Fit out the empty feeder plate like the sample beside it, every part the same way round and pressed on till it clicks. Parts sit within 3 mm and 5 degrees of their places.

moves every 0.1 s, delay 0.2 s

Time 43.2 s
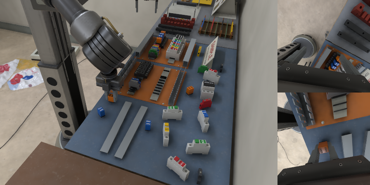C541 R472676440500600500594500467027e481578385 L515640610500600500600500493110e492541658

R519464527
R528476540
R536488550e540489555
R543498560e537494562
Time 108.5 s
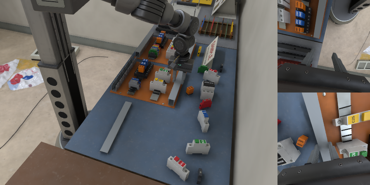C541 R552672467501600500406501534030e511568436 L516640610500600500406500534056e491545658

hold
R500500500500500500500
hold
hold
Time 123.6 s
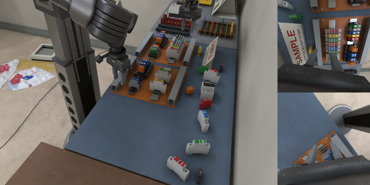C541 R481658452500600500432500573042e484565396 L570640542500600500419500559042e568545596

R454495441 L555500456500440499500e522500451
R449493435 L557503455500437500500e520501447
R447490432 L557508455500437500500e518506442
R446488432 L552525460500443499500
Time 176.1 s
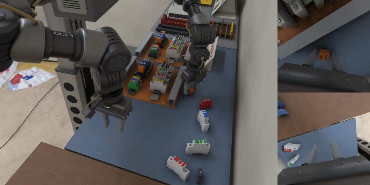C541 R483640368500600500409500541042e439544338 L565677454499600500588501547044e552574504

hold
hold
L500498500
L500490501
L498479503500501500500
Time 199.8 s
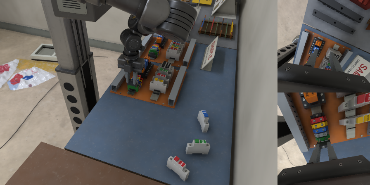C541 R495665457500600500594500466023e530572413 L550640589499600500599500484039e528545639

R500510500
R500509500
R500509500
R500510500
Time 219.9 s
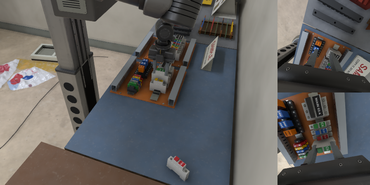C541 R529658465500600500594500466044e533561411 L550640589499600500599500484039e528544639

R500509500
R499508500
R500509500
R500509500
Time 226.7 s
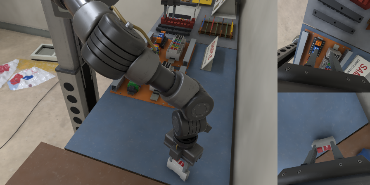C541 R537669353500600500569500428044e490558352 L550640589499600500599500484039e528545639

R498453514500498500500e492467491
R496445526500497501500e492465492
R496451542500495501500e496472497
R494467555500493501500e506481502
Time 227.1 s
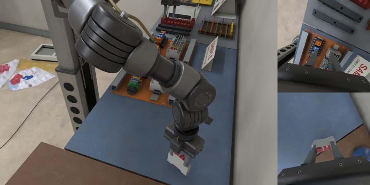C541 R536659355501600500570499429044e488550350 L550640588499600500599501484039e528545639

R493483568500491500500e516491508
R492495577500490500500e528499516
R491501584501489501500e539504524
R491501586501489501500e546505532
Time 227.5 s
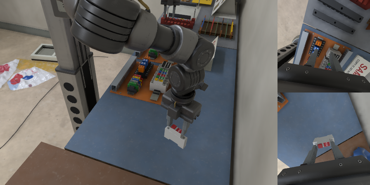C541 R534644371501600499575499434045e489542350 L549640589500600500599500484039e528545639

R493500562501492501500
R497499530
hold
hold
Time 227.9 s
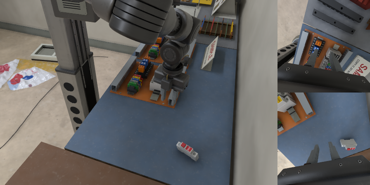C541 R531644404500600500584500445032e504543361 L550640589499600500599500484039e528545639

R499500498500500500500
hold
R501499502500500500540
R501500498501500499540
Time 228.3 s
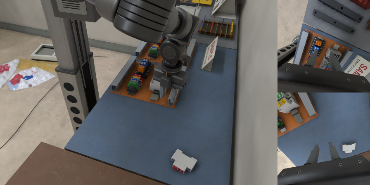C541 R530644407500600500585500447032e505544361 L549640588500600500599500484039e528545639

R501500492502500498540
R501502482505501496540
R503504473508502494533
R505511463511503492500
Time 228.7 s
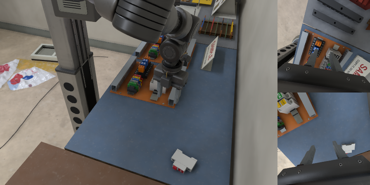C541 R531644406501600501585500447065e504544360 L550641589499600499599501484039e528545639

R507518454514503490500
R509526445517504488500
R510530438519505486500e443522479
R510533436519505485500e457522488
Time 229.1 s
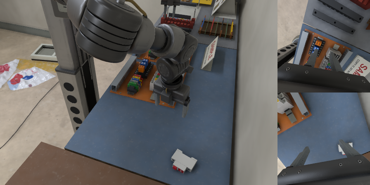C541 R533648393510598515583500444098e486548348 L550640589499600500599500484039e528545639

R509533439517504486500e474526496
R507531450515503488500e488528502
R507528459512503490500
R505519473508502493500
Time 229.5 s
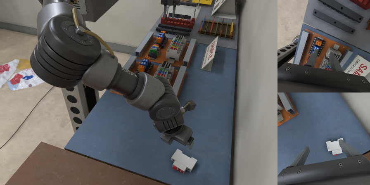C541 R537660370528588537579500439098e469557343 L549640588500600500599500484039e528545639

R503511484505501496500
R501504492503501497500
R500502496
R500501498
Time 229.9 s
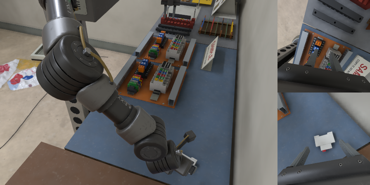C541 R539668357538580547578500437098e469566345 L550640589499600500599500484039e528545639

hold
hold
R503505504500499500500
R506511508
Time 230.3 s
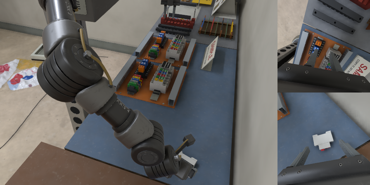C541 R539669356539579548577500437098e469567345 L550640589499600500599500484039e528545639

R509516511500498500500
R509518512500498500500
R509516511500497500500
R507513509
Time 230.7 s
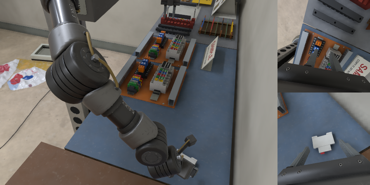C541 R541673359538579549579500438098e472570347 L550640589500600500599500484039e528545639

R504508506
R502506504500499500469
hold
hold
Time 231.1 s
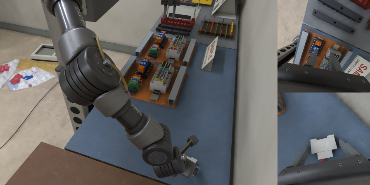C541 R543678362537579549580500440098e476575350 L550640589499600500599500484039e528545639

hold
hold
hold
hold
hold
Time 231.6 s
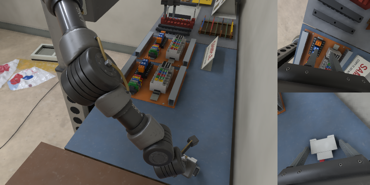C541 R544678362537579550580500441095e477575351 L550640589499600500599500484039e528545639

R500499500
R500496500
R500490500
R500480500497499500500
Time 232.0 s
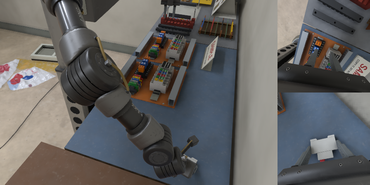C541 R544678362537579550580500441079e477575351 L550640589499600500599500484039e528545639

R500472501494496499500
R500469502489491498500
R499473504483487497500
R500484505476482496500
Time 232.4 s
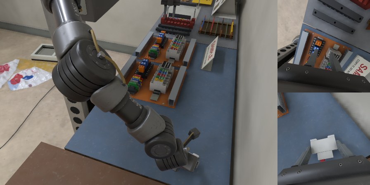C541 R544670362536581546582496443080e475569348 L550640589499600500599500484039e528545639

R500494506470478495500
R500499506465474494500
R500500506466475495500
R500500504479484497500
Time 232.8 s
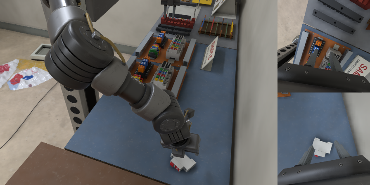C541 R544665364533591525592475471067e475559345 L550640589499600500599500484039e528545639

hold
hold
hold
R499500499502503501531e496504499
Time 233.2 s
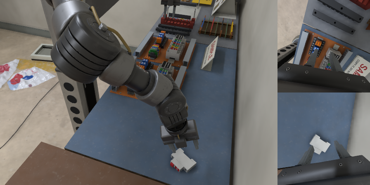C541 R544664366533594508594467497067e478555346 L550641589499600500599500484039e528545639

R498500498505508501500
R497501496511516503500
R496502494516523504500
R495506493521529505500
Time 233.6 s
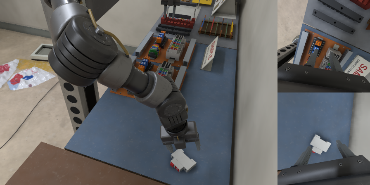C541 R543665365533594510594469489089e477557345 L550640589499600500599500484039e528545639

R494510491523533505500
R494513491522532505500
R495512492519528505500
R498508495514519503500
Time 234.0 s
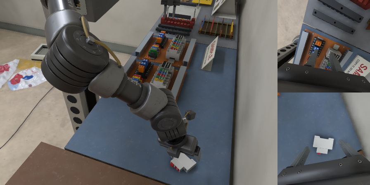C541 R541667362533592523582484446098e472561344 L550640589499600500599500484039e528545639

R499503497508511502500
R500501499504505501500
R499501500502503500500
R499501500
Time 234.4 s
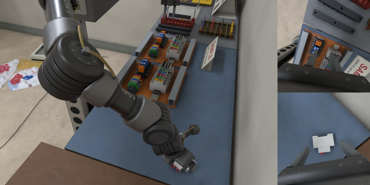C541 R540670360535589531567499426098e469566345 L550640589499600500599500484039e528545639

hold
R500499500500500500500
R500500500
hold
R501503501
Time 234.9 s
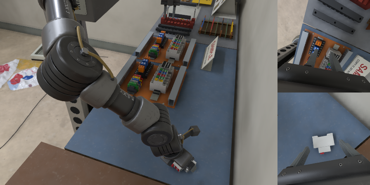C541 R540670360536588531566500425098e469566345 L550640589499600500599500484039e528545639

R503507503500501500500
R505512505500502500500
R507516506500503500500
R507516506
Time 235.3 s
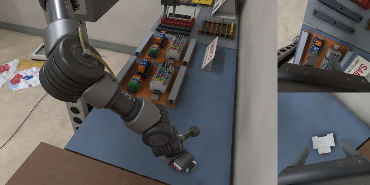C541 R541672361536588531565500424098e469567345 L550640589499600500599500484039e528545639

R505514505500502500500
R503509504
R502506502
hold
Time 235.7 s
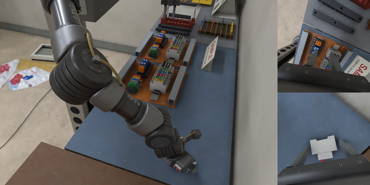C541 R543678363537588530563500422098e473572347 L550640589499600500599500484039e528545639

hold
hold
R500500501500500500469
hold
R500500500
